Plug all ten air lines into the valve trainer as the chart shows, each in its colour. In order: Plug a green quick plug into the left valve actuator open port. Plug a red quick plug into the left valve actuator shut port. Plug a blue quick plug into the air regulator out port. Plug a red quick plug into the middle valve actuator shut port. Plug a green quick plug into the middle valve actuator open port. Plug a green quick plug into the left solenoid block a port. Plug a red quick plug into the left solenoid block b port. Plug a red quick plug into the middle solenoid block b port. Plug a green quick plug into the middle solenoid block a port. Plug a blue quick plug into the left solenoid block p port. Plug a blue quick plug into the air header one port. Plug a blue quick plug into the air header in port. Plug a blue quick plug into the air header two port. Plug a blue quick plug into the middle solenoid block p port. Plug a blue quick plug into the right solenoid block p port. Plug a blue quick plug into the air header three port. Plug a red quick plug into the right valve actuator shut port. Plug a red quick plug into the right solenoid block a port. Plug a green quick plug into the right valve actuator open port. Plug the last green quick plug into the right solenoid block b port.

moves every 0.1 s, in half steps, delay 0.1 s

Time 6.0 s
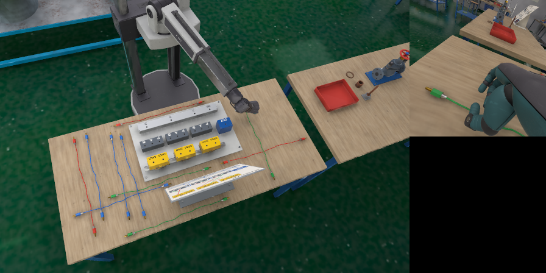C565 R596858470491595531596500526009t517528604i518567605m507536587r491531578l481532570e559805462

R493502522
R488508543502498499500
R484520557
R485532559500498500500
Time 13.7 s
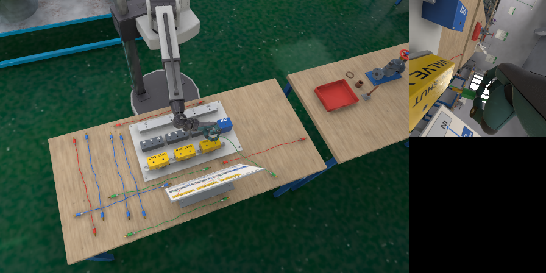C565 R542825397563534430576492565000t517540604i521556603m507533570r492529564l483531557e487800436

Rt501504498i499497499
Rm500500501l500500501
Rm500500502l501500502
Rr499501500
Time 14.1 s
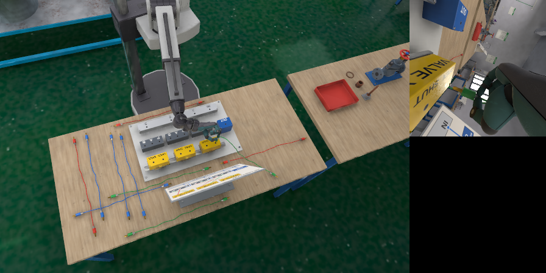C565 R542825397563534430576492564000t517539604i520557604m507532571r492529564l483531557e487800436

R504500499
hold
R502500499
hold
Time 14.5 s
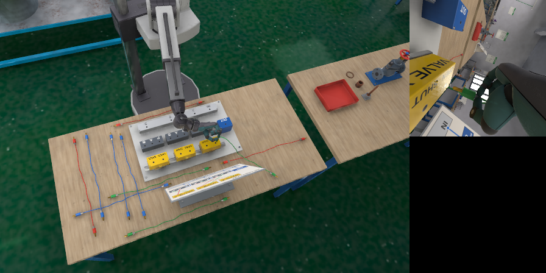C565 R543825397563534430576492564000t517539604i520557604m507532572r492529565l483531558e487800436

hold
R499508496503500497500
R498516494506500494500
R498518494
R499514496
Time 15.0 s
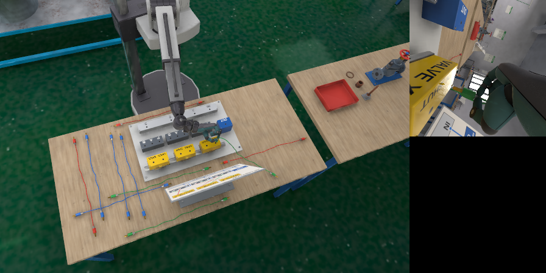C565 R542827396564534431576488564000t517539604i520557604m507532572r492529565l483531558e487803435

R499510498
R500508500
R500508500
R499506503
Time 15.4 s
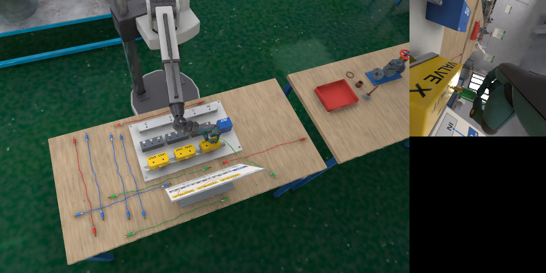C565 R542829396564534431576488564000t517539604i520557604m507532572r492529565l483531558e486805435

R499504503
R497504503
R498508501
R499508498
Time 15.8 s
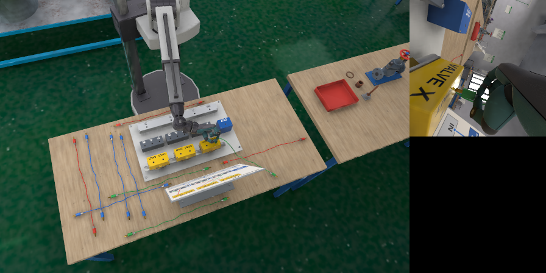C565 R542830397564534431576488564000t516539604i520557604m507532572r492529565l483531558e486806436

Rt502505497i500496497m500500501
Rt502506497i500495497m500500499r500500498l500500501
Rt503507496i501494497l501500500
Rt502508495i501494496
R500504500t503509495i502493496m500500499r500500498
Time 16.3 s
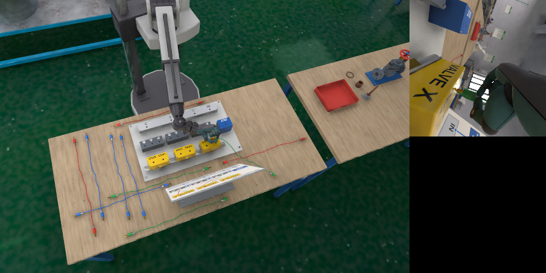C565 R542830397564534431576488564000t516539604i519556603m507532571r492529565l483531557e486806436

R502508499t503510494i502492495
R501514497
R501516497
R499514498
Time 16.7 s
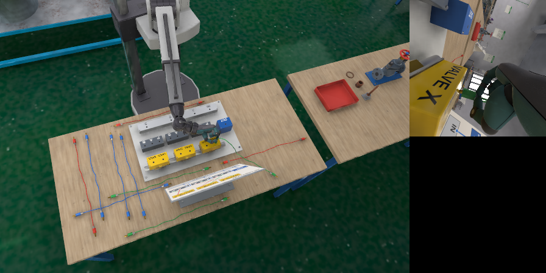C565 R542832397564534431576488564000t516540604i521556603m507532570r492529565l483531557e486807436

R499518498
R501520496
R501520496
hold
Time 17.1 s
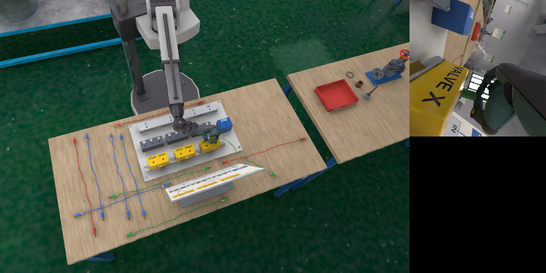C565 R542833397564534431576487564000t516540604i521556602m507532570r492529565l483531557e486809435

R499506498
R501500497
R501496497
R499494498
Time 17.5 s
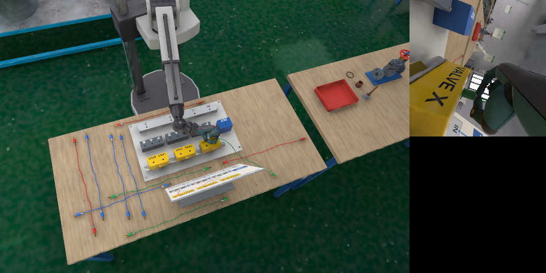C565 R542833397564535431576488564000t517540604i521556602m507532570r492529565l483531557e486808436

Rt502508495i500494497m500500499
Rt501507496i499495498l501500500
Rt501508495i499494497
Rt501509494i500493496
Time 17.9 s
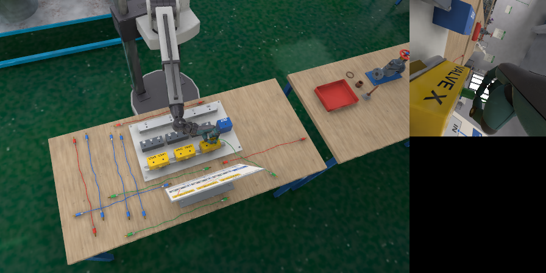C565 R542832397564534431576488564000t517539605i519556603m507532570r492529564l483531557e486808436

Rt501510494
hold
Rl500500501
Rt501506495i501496497m500500503r499500502l500500502
Rt501499498i500503500m500501507r499499506l500501508
Rt500493500i499508502m499501512r499501510l500501511
Rt499492502i498509503m499502509r500501507l500501507
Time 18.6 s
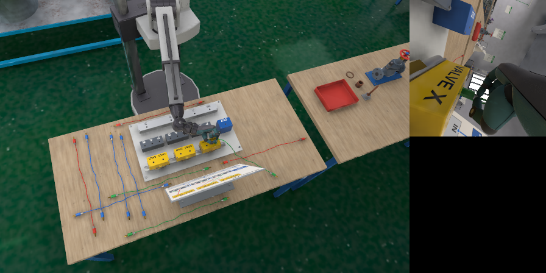C565 R542832397564534431576488564000t518538604i519557602m507533574r492529569l483531561e486807436

Rt500492502r500501504
Rt500497500m500501503r500501503l500501502
Rm500501503l500501502
R500500500m500501503r500501502l500501502
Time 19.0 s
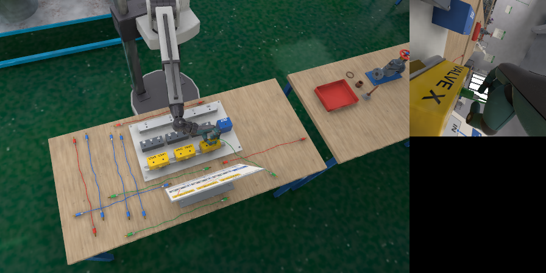C565 R542832397564534431576488564004t518531605i518565605m506535583r492530577l482532567e486807436

R495498504t500500499m500501503l500501504
R489494510i500499500m500501503r500501501l500500503
R483490519
R477484523
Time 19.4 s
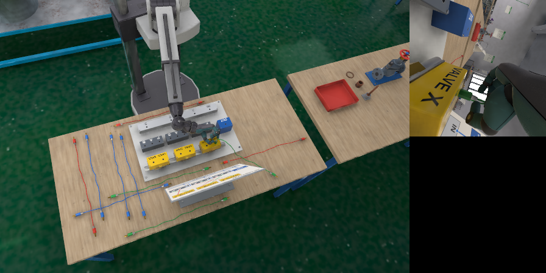C565 R540831399564534431576488564005t518531604i518565605m507536586r492531578l482532570e484806438

R473474527
R473468527
R483478517
R494492506
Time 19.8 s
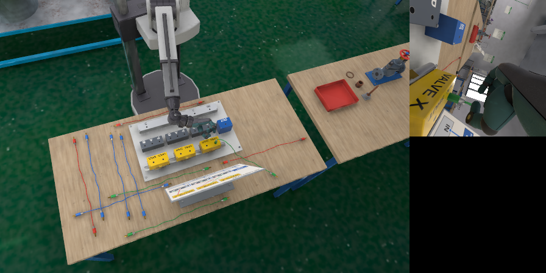C565 R535825404564534431576488564005t518531604i518564605m506536586r492532578l482532570e480802444

hold
hold
R506494511501502497500t500499500i500501500
R513488525502504495500t500497500i500504500
R526490544507510489500
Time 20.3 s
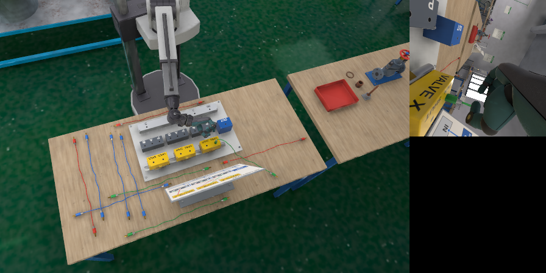C565 R535824406564534431576487563005t518530604i518565605m506536586r492532578l482532570e481801447

R542498557514516484500
R556506567520520480500
R564510571524522479500
R561512563525522480500
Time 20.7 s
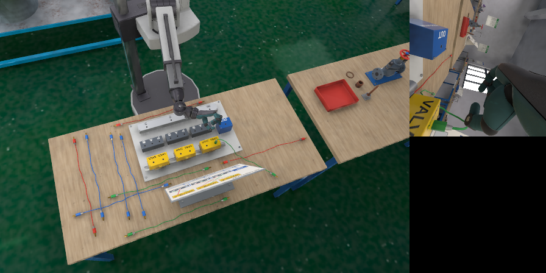C565 R545824418559535427581471551009t518528604i518568605m506536587r492532578l482532570e490805464

R552510549522518484500
R531508527514510491500
R510502509
R500500500
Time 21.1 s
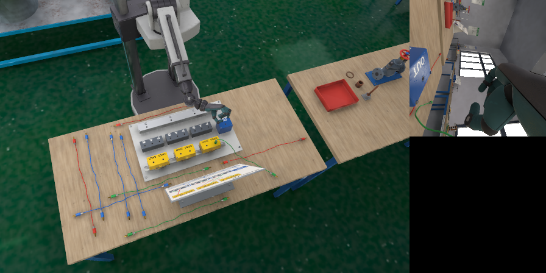C565 R554826427554539425582458537009t518528604i518568605m506536587r492532578l482532570e496807474

hold
B500501500
B504506497
B510516491
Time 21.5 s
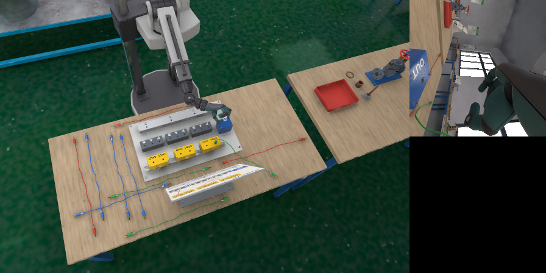C565 R554826427554539425582457538009t518528604i518568605m506536587r492532578l482532570e497807474

B518528485
B524538480
B530546475
B533551473
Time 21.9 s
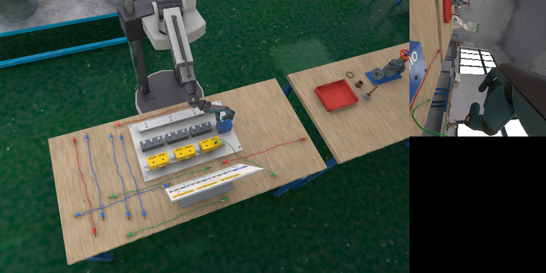C565 R561826422551539423584457534009t518528604i518568605m506536587r492532578l482532570e508807470

B535553472
B534553472
B531549473
B526541477
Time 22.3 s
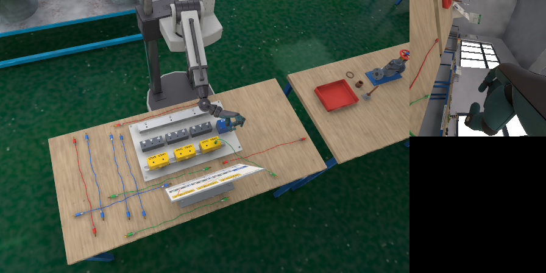C565 R574826412544539419586458527009t518528604i518568605m506536587r492532578l482532570e524807465

B521532483
B514522489
hold
hold
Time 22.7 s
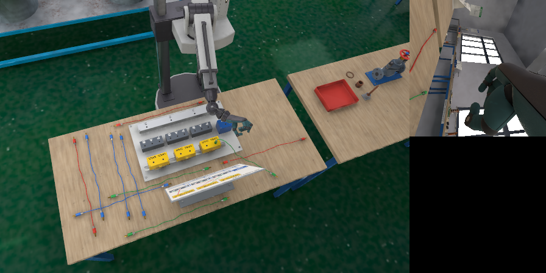C565 R580826406540539417588458523009t518528604i518568605m506536587r492532578l482532570e531807462

hold
hold
R504502499
hold
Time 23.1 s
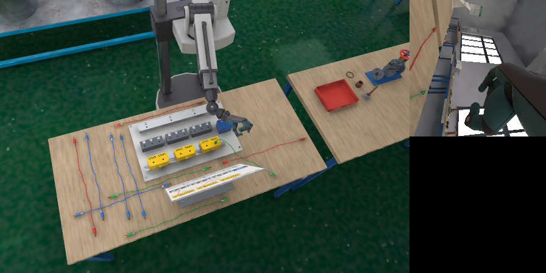C565 R580826406541539417588458523009t518528604i518568605m506536587r492532578l482532570e531807462

hold
hold
R531506514512508491500
R565514532523516481500
R588520543532520476500
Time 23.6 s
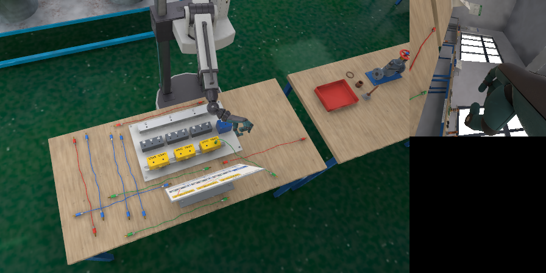C565 R584827408539542418586453517009t518528604i518568605m506536587r492532578l482532570e538808467

R594522543536522476500
R597522539539522478500
R598524535541522477500
R596526529543520478500
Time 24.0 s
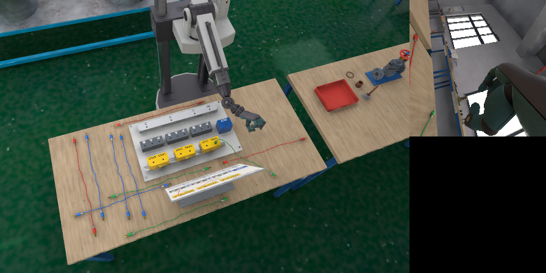C565 R604832417535556425578438490009t518528604i518568605m506536587r492532578l482532570e557810477

R596528525544518480500
R596526519544518482500
R593528515545518484500
R591530512543518484500
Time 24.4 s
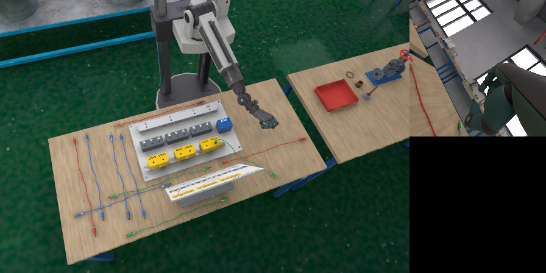C565 R624839422534573441565436459009t518528604i518568605m506536587r492532578l482532570e576810480

R591530510544518486500
R589530504547516488500
R585530501547516488500
R586532497547516489500
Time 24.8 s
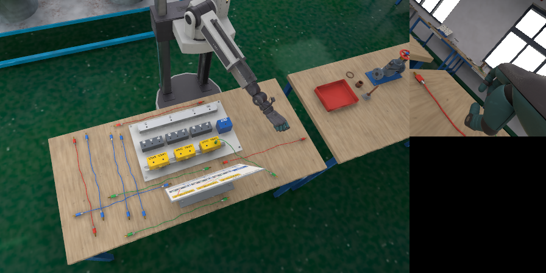C565 R643846424536585462551448432009t518528604i518568605m506536587r492532578l482532570e595809477

R585534495547514489500
R583538489548514491500
R580540486548514491500
R575542484545512495500
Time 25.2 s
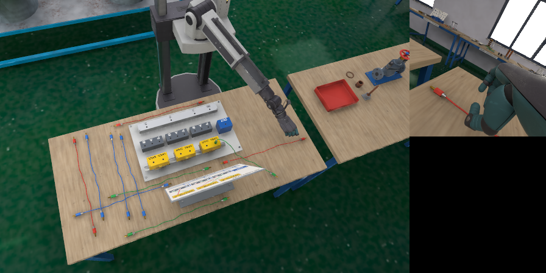C565 R661854424540591489539472412009t518528604i518568605m506536587r492532578l482532570e613810468

R564544483539510497500
R546542486529506498500
R526536491519504500500
R511522494
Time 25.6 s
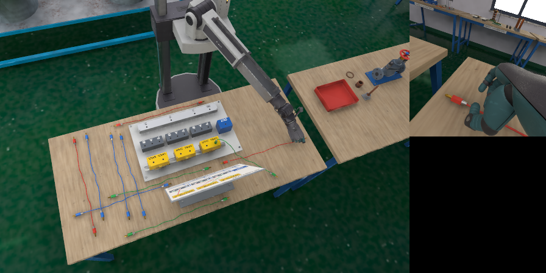C565 R673863422542590509533494406009t518528604i518568605m506536587r492532578l482532570e624814459

hold
hold
hold
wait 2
R497498497
